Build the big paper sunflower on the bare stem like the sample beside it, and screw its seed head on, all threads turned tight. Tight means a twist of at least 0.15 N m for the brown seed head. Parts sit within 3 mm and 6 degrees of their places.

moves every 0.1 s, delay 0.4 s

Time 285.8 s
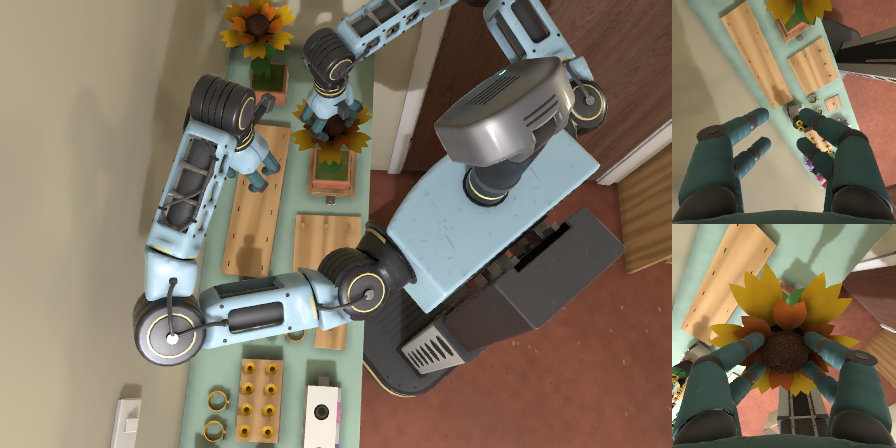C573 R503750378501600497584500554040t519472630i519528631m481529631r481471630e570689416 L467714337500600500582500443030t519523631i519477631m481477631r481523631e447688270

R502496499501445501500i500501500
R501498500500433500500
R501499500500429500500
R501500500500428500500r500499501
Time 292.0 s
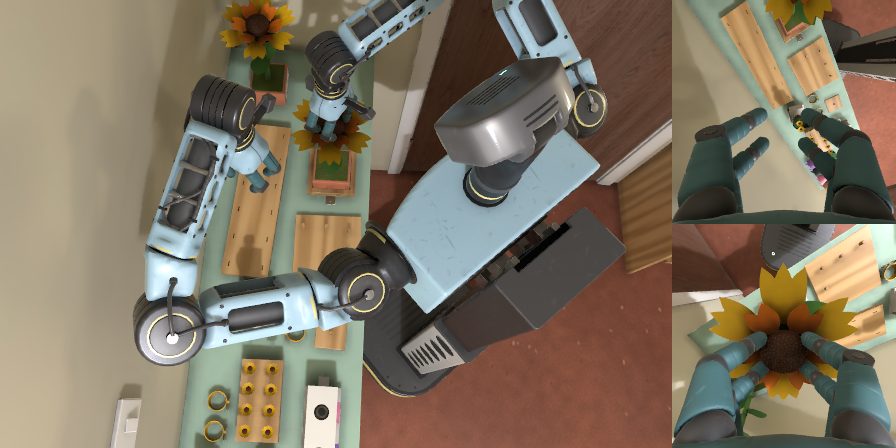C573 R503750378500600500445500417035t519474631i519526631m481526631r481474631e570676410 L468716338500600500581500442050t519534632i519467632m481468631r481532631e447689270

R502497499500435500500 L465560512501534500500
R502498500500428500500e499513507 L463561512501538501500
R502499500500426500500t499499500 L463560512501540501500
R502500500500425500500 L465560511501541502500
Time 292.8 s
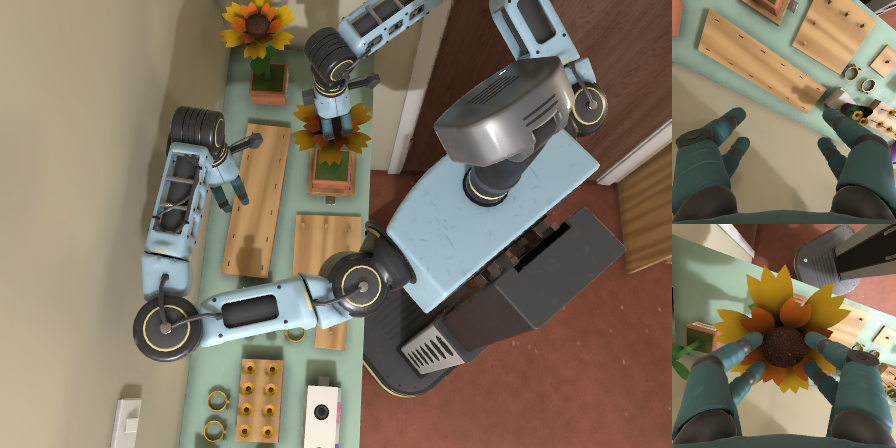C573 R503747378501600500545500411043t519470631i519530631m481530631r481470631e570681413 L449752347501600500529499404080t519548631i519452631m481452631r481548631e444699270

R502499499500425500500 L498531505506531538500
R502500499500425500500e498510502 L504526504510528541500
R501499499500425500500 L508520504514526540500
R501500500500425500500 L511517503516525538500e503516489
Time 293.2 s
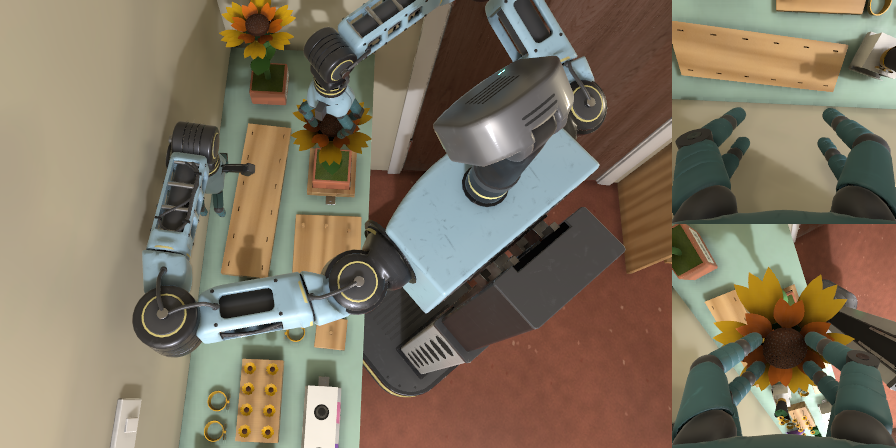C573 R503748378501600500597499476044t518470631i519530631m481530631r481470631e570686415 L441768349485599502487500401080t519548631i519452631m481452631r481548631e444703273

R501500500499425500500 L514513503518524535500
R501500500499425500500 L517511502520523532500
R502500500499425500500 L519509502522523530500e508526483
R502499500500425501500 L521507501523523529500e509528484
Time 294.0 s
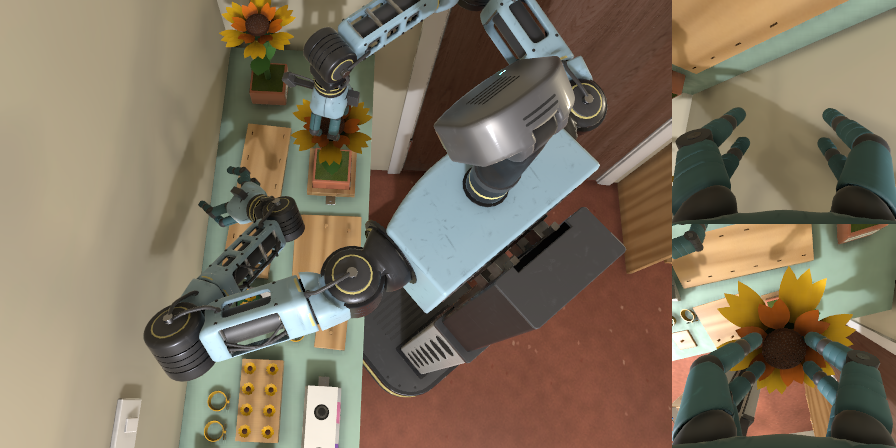C573 R503748378501600500510500599044t518470631i519530631m481530631r481470631e569693417 L445779353434551555436500423080t519548631i519452631m481452631r481548631e446716265

R502500500500425500500 L550494501520535512500e507508489
R502500500500426500500 L558488501513539506500e508496481
R502501499500426500500 L565483501506540503500
R502502499500429500500 L569479502502538501500
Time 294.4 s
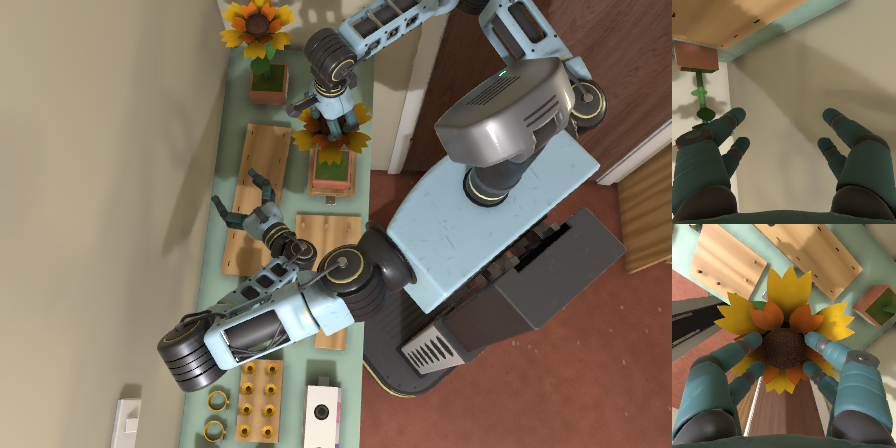C573 R503748378500600500431500573044t518470631i519530631m481530631r481470631e569695417 L455779353445512582417500444080t519548631i519452631m481452631r481548631e449724262

R502503500500449500500 L570477503501532501500
R502504500500471500500 L567476505500525500500
R501503500 L558477506500516500500
L549479507500510500500
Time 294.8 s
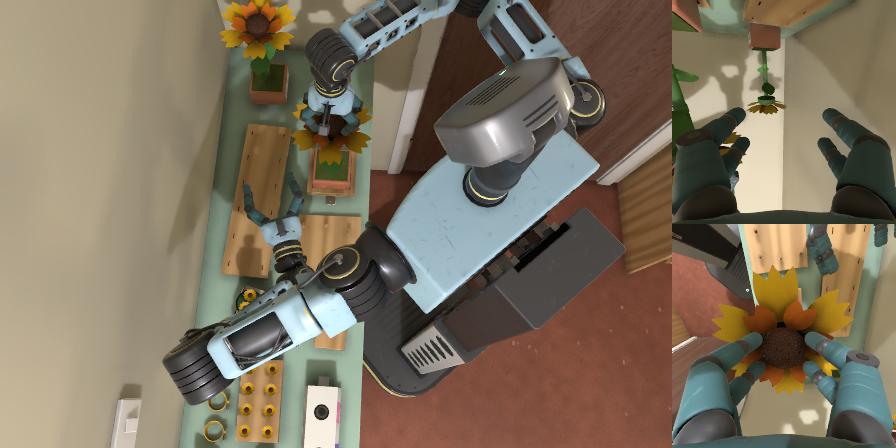C573 R503748378500600500400500497044t518470631i519530631m481530631r481470631e569698417 L475774354484500599401500484080t519548631i519452631m481452631r481548631e451721256

R501500500500500500500 L536484510
L524489514
L514494521
L508497527
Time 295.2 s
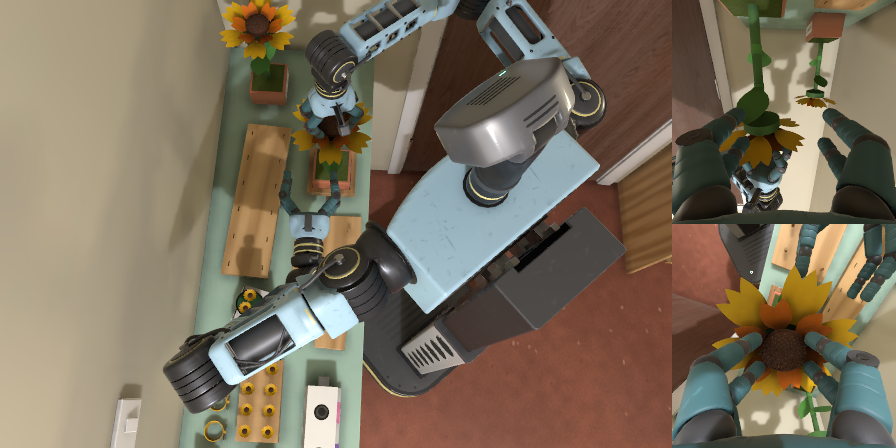C573 R503749378500600500404500472044t518470631i519530631m481530631r481470631e569699418 L496767355506501600400500506080t519548631i519452631m481452631r481548631e451721256

L505499531
L504499533
L504499530
L503499527
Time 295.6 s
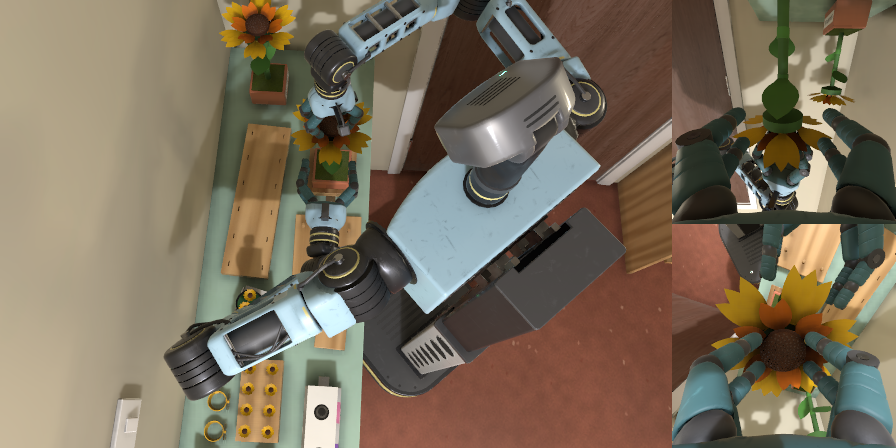C573 R503749378500600500404500472044t518470631i519530631m481530631r481470631e569699417 L502765361508500600400500508080t519548631i519452631m481452631r481548631e450726262

L503500520e497506522
L502500515
hold
hold
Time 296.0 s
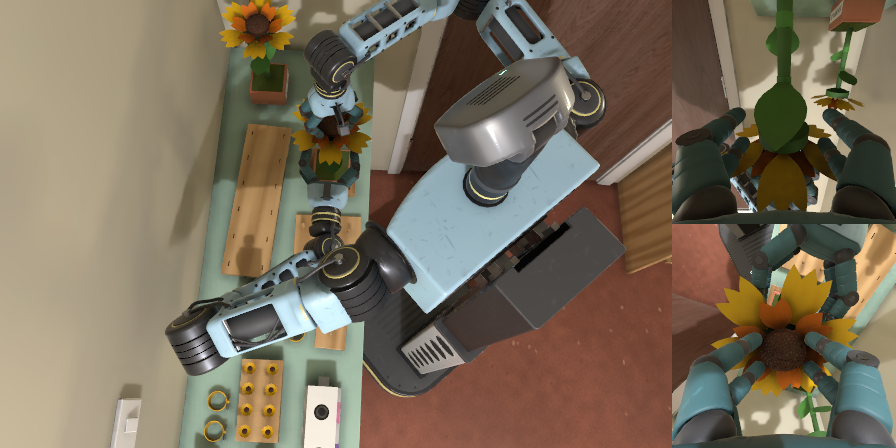C573 R503749378500600500404500472044t518470631i519530631m481530631r481470631e569699417 L503765372508500600400500508080t519548631i519452631m481452631r481548631e448731271

L501499501
hold
hold
hold
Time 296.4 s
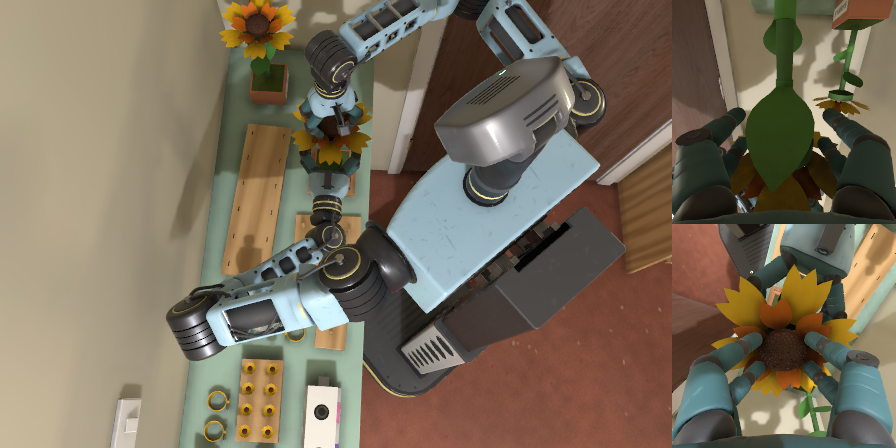C573 R503749378500600500404500472044t518470631i519530631m481530631r481470631e569699417 L503765376508500600400500508080t519548631i519452631m481452631r481548631e448731275

R502501499t500504500i500496500m500495500r500505500
R503501499500504500500
R503501499500522500500t500504500i500496500m500495500r500505500
R502500499500544500500t500504500i500496500m500495500r500500499
R502500499500560500500t500499500i500500501m500499500r500501500e500493499
R502500499500568500500t500505499i500491498m500491498r500510498
R502500499500570500500t500510497i500483495m500482494r500519495
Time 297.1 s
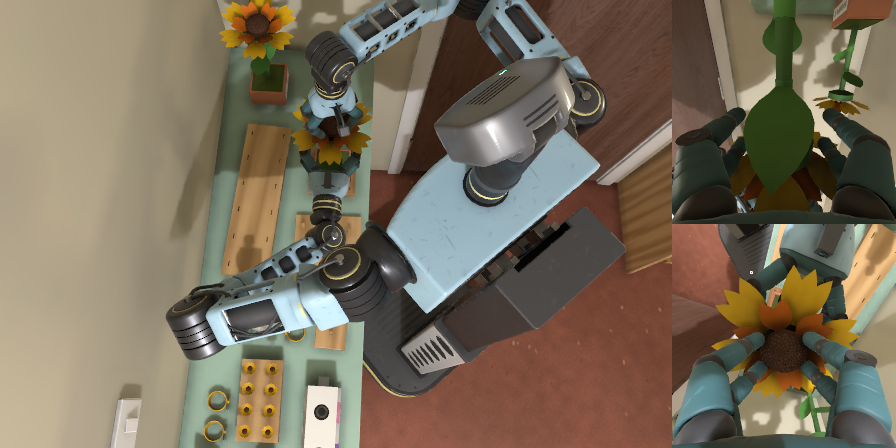C573 R503749378500600500402500478038t518473631i519527631m481527631r481473631e569699418 L503765376508500600400500508080t519548631i519452631m481452631r481548631e447731275

R502500499500570501500t500515496i500477492m500475491r500524492
R502500500500570501500t500513496
R502499499500570501500
R501499500500570500500
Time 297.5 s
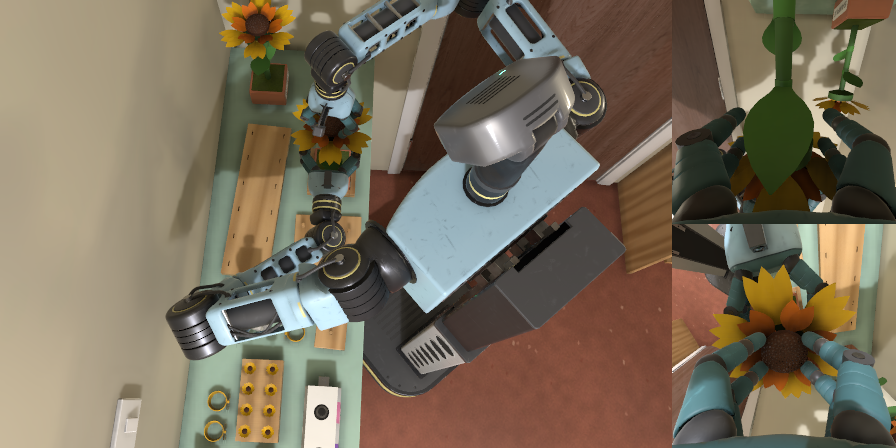C573 R503749378501600500412501548034t518475630i519525631m481526631r481475631e569697417 L503765376508500600400500508080t519548631i519452631m481452631r481548631e448731275

R501499500500570500500i500478492
R502499500500570500500e500491498
R502499499501571500500
R502499499500571500500
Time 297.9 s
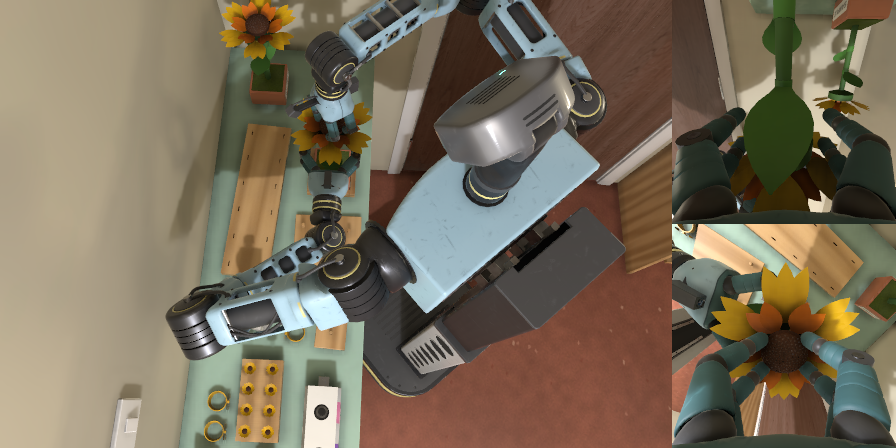C573 R503750378500600500473500596032t519476630i519525631m481525631r481476631e569695417 L503765376508500600400500508080t519548631i519452631m481452631r481548631e448731275

R502499499500570500500
R502499500500570501500
R502499499501570500500
R502499499501570500500e500489497
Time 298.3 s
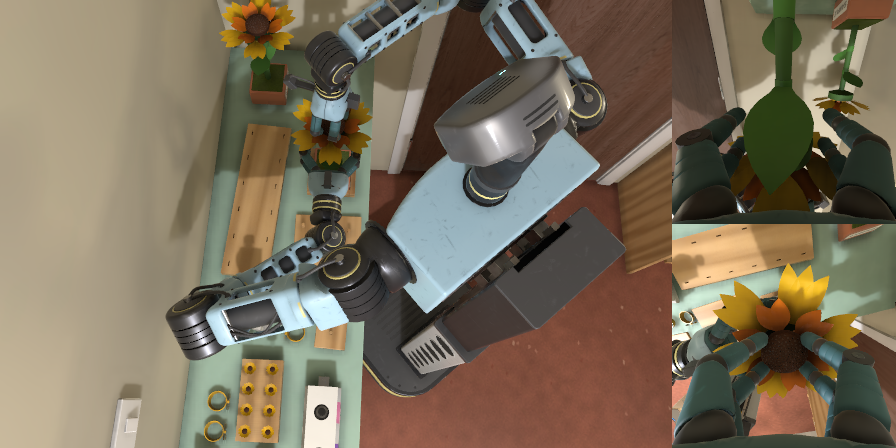C573 R503750378501600500551500586032t519476630i519525630m481525631r481476631e569692417 L503765376508500600400500508080t519548631i519452631m481452631r481548631e448731275

R502499499501570500500
R502499499500570500500
R502499500500570500500
R502499500500570500500
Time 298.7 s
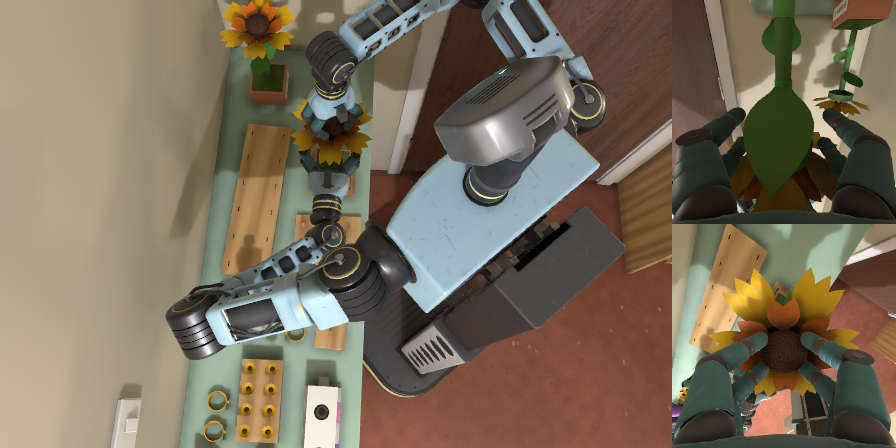C573 R503750378501600500597500523032t519476630i519525630m481525631r481476631e569690416 L503765376508500600400500508080t519548631i519452631m481452631r481548631e448731275

R502499500500570500500e500487495
R502499499500570500500
R501499499500571500500
R502499499500571500500
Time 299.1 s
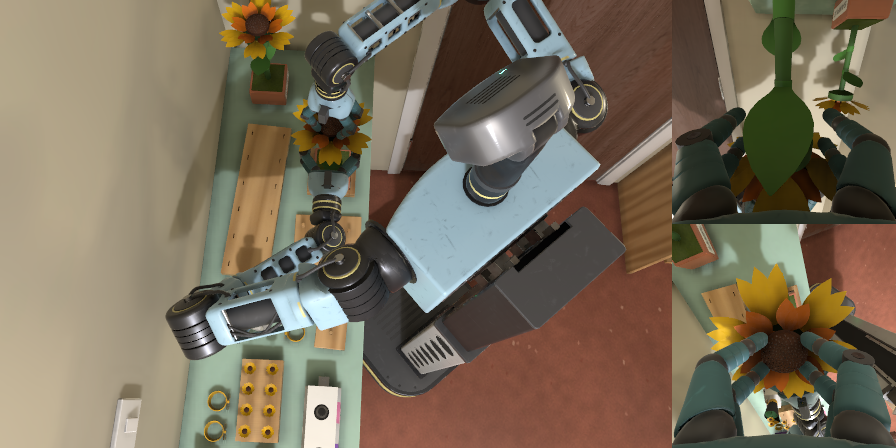C573 R503750378500600500584500446032t519476630i519525630m481525631r481476631e570686415 L503765376508500600400500508080t519548631i519452631m481452631r481548631e448731275

R502499500500571500500
R502499500500570500500
R501499499500566500500
R501499499500548500500
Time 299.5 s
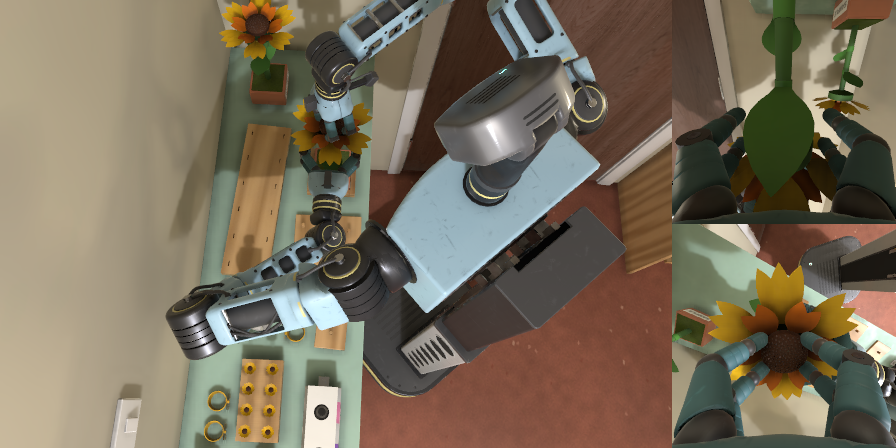C573 R503750378500600500519500402032t519476630i519525630m481525631r481476631e570682414 L503765376508500600400500508080t519548631i519452631m481452631r481548631e448731275

hold
hold
Rt500509498i501482494m501481494r501519494
Rt500507498i501485495m501484495r501515495
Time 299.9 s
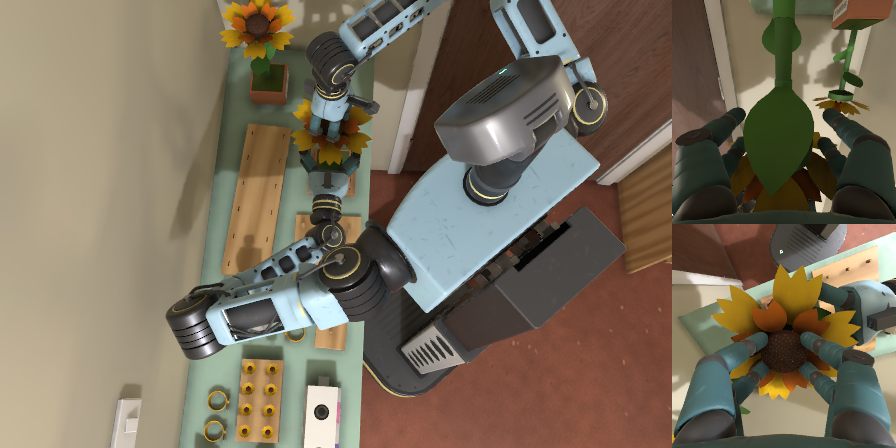C573 R503750378500600500448500415032t519476630i519525630m481525631r481476631e570678412 L503765376508500600400500508080t519548631i519452631m481452631r481548631e448731275

Rm501484495
Rm501484495r501516495
Rt500504499i500493498m500492498r500508498 Lt500495500i500504500m500505500r500495500
Rt500501500i500501500m500501500r500501500
Rt500498500i500502500m500502500r500498500 Li500504500
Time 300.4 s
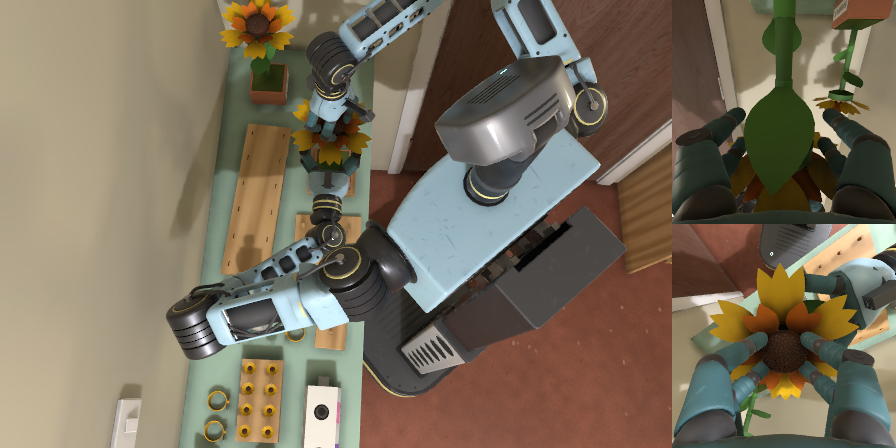C573 R503750378500600500441500419033t519475630i519524630m481524631r481475631e570678411 L503765376508500600400500508080t519548631i519452631m481452631r481548631e448731275

Rt500497500i500504500m500504500r500497500 Lt500495500i500504500m500505500r500495500
Rt500497500 Li500504500m500505500
Li500504500
Rr500499500 Lr500497500
Lt500496500i500507500m500509500r500491500
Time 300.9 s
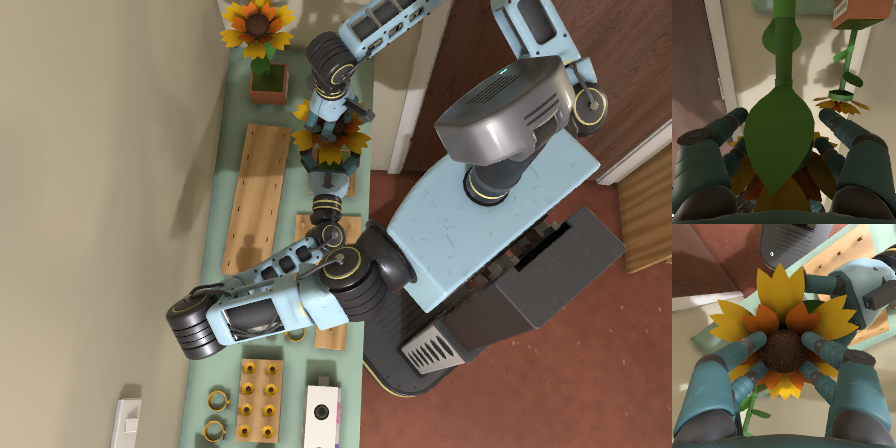C573 R503750378500600500441500419037t519474630i519526630m481526631r481473631e570678411 L503765376508500600400500508072t519543631i519456631m481456631r481543631e448731275

R502498500 Lt500492499i500512499m500514499r500486499
R502495500 Li500511499m500514499r500486499
R502493500500487500500m500501500 Lt500503500i500497500m500502500r500499500
R502494499500464500500r500499500
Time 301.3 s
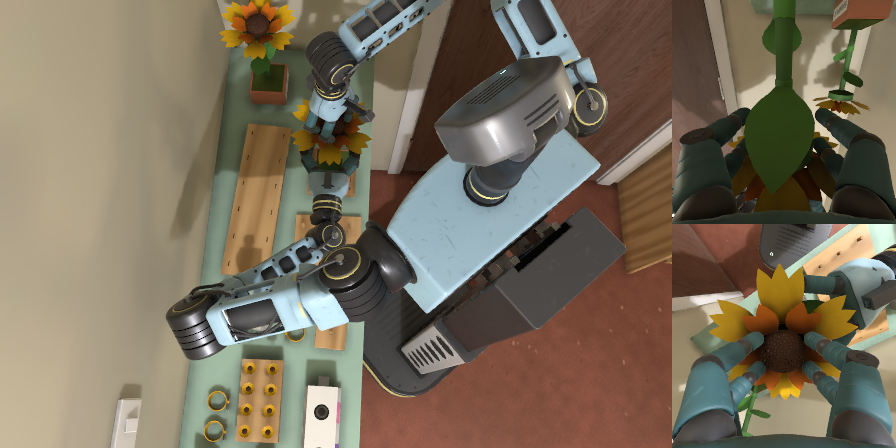C573 R503750378500600500441500419041t519471630i519529630m481529631r481471631e570678411 L503765376508500600400500508064t519540631i519459631m481458631r481541631e448731275

R501496499500443500500t499499500i500501500
R501498500500430500500
R501499500500426500500t500499501i500501501 Lm500503500
R502499500500424500500t500499501m500501500 Lm500504500
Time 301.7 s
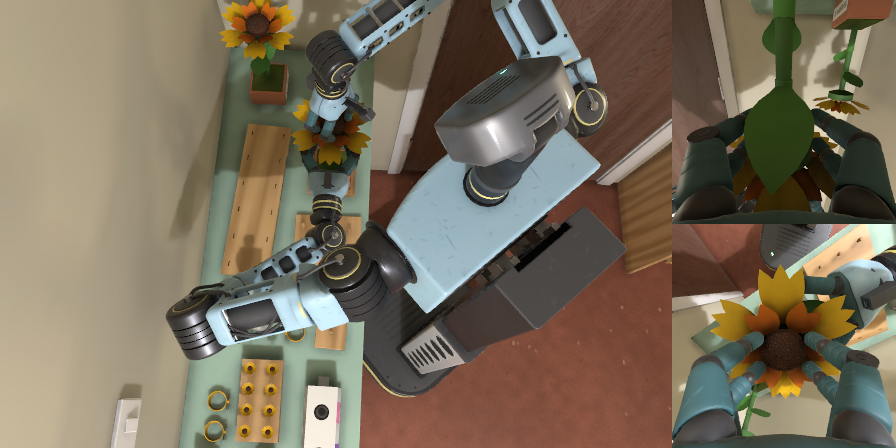C573 R504748378500600500447500415041t519471630i519529630m481529631r481471631e571678412 L503765376508500600400500508053t519536631i519466631m481459631r481540631e448731275

R502500500500424500500 Lr500497499
R502500499500424500500e498511503 Lm500505499
R501500500500424500500
R501499499500424500500 Lr500496500
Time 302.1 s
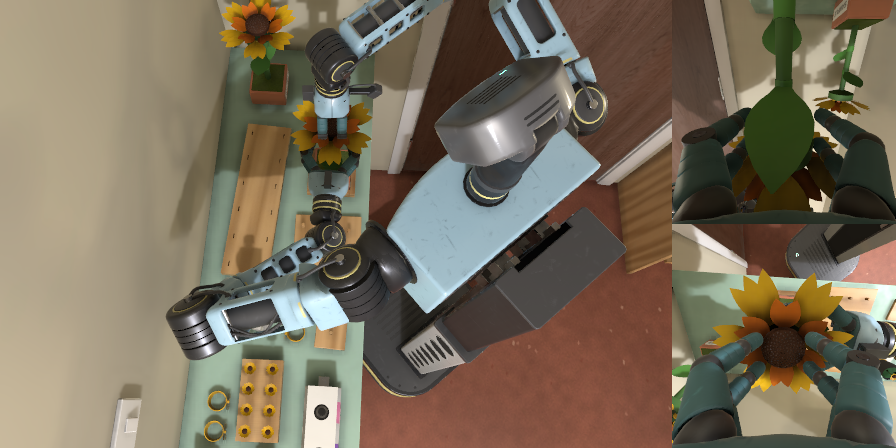C573 R503748378500600500521500402043t519470631i519530631m481530631r481470631e570683414 L503765376508500600400500508062t519539631i519461631m481459631r481541631e448731275

R501499500500424500500 Lm500505500
R501499500500424500500 Lm500506500
R501500500500425500500
R502500499500425500500 Lr500495500
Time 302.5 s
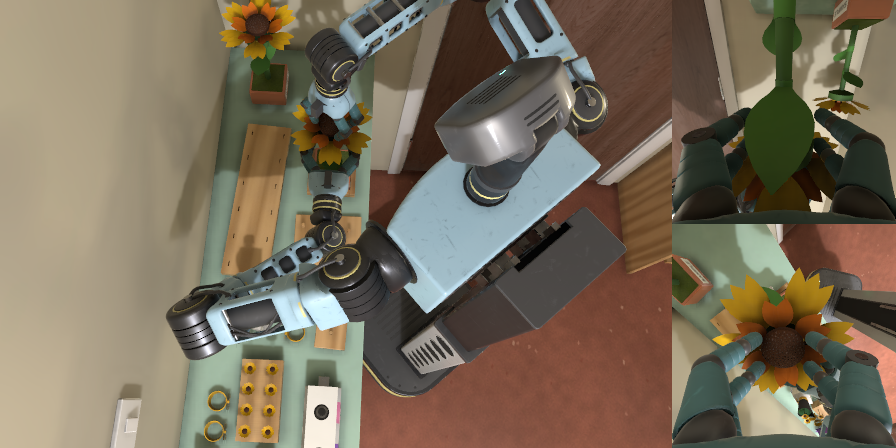C573 R504748378501600500588500453044t519470631i519530631m481530631r481470631e570686415 L503765376508500600400500508062t519539631i519461631m481459631r481541631e448731275

R502500499500424500500 Lm500507500
R502500499500424500500
R501500500500424500500
R501500500499424500500e501506502 Lr500494500
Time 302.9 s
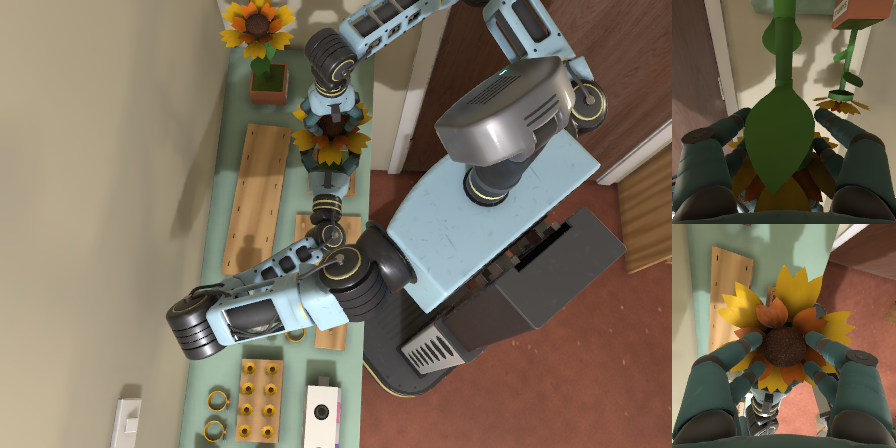C573 R503747378501600500593499537044t519470631i519530631m481530631r481470631e569691416 L503765376508500600400500508062t519539631i519461631m481459631r481541631e448731275

R501499500500424500500 Lm500508500
R501499500500424500500
R501499499500424500500
R501500499499424500500
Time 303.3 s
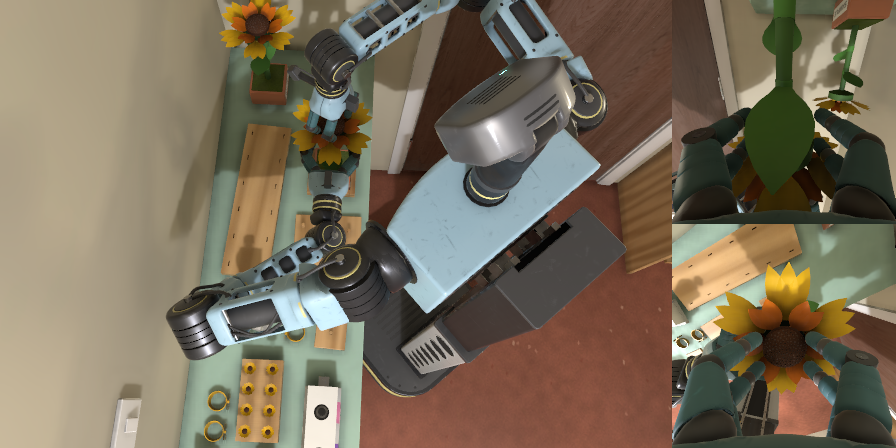C573 R504748378501600501532499595044t519470631i519530631m481530631r481470631e569694417 L503765376508500600400500508062t519539631i519461631m481459631r481541631e448731275

R502500500500424500500 Lm500508500r500493500
R502500500500424500500 Lm500509500
R502500500500424500500 Lr500493501
R501501500500424500500
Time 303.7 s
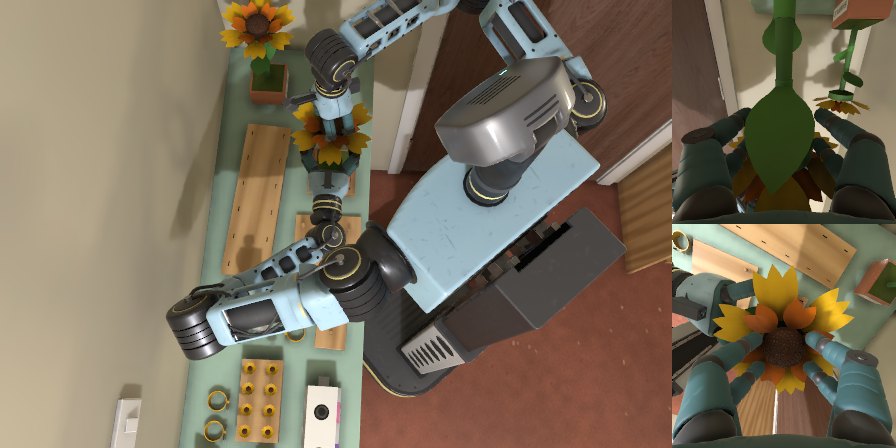C573 R503747378500600500448500586044t519470631i519530631m481530631r481470631e569696417 L503765376508500600400500508062t519539631i519461631m481460631r481540631e448731275

R501503500500437500500
R501504499500461500500 Lm500509500
R501504499500482500500
Lm500510500r500492499
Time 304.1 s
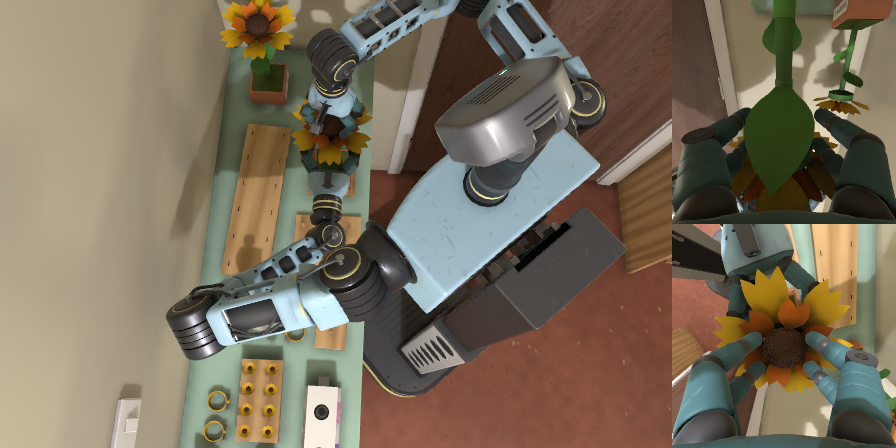C573 R504748378500600500401500516044t519470631i519530631m481530631r481470631e569699418 L503765376508500600400500508062t519539631i519461631m481460631r481540631e448731275

hold
hold
hold
R501501500t500505500i500494500m500495500r500505500 L501500500500502500500r500492499
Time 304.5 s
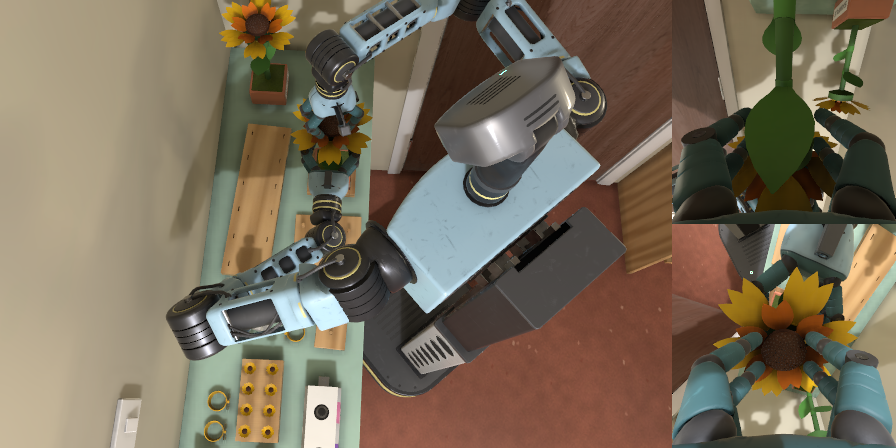C573 R504749378500600500404500471044t519470631i519530631m481530631r481470631e569700418 L503765376508500600400500508062t519539631i519461631m481460631r481540632e448731275

L501500500500504500500m500511499
Rt500505500i500494500r500505500
R502500500500504500500t500501500i500494500m500499500r500499500
R501500500500522500500t500506498i500491497m500492498r500509498 Lr500491499
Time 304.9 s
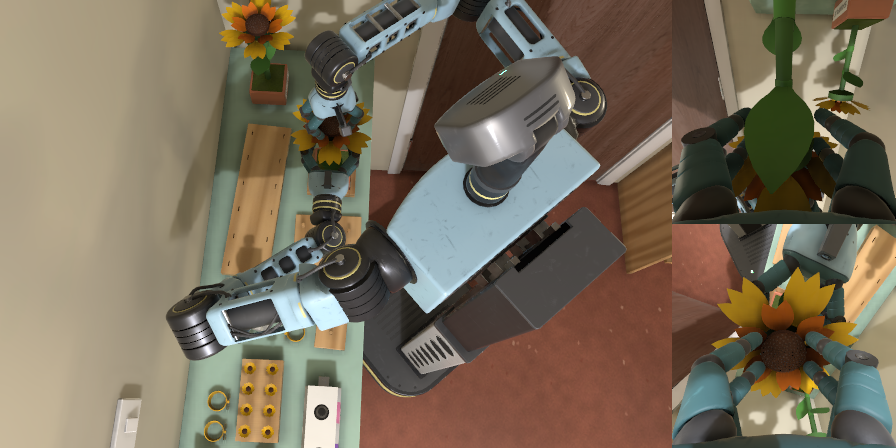C573 R503749378500600500405500470044t519470631i519530631m481530631r481470631e569700418 L503765376508500600400500508062t519539631i519461631m481460631r481540631e447731275

R501500500500543500500t500512496i500483494m500483495r500518495
R501500500500560500500e500493499 Lm500511499
R502500500500567500500t500511497i500482494m500482495r500519494 Lr500491499
R502500500500569500500t500512497i500480493m500479494r500521493 Lr500490499
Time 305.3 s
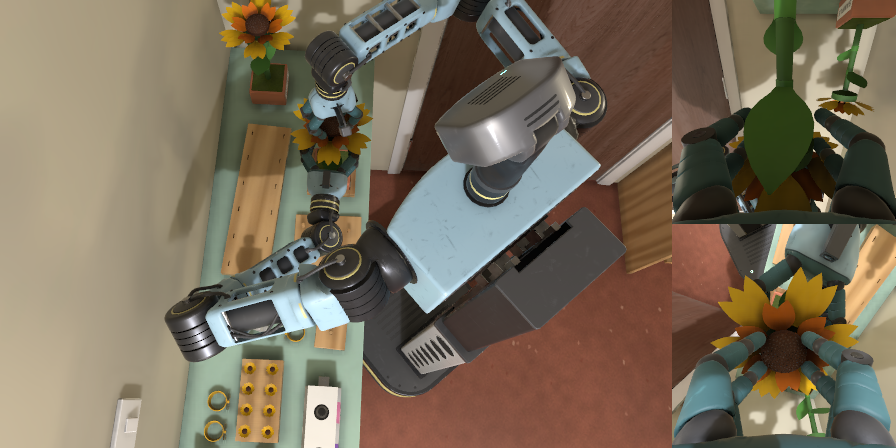C573 R503749378500600500404500472036t519473631i519525632m481527631r481472631e569700418 L503765376511500599401500511062t519539631i519461631m481460631r481540631e447730274

R502499500500569500500t499513496i500478492m500477492r500523492
R502499500500569500500
R502499500500569500500
R503499499500569500500 Lm500512499r500490500
